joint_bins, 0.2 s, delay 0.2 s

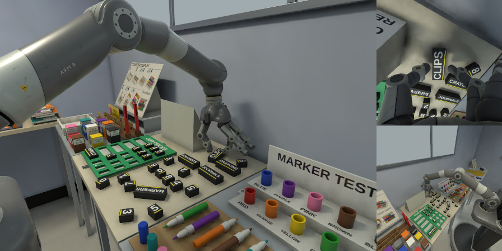R joints -11 55 -6 61 -20 75 62, 769 77 892, 2 -8 -100, 24 -97 8, 41, tips 0 -34 176, 30 125 157, 0 31 178, -30 125 157. Torso joints 729. Base. Camera 152 -437 1253, 64 70 -32, 73 -68 -3

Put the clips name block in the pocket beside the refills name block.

128 129 129 127 128 128 129 48 128 129 128 128 128 128 128 126 128 128 128 128 128 128 128 128
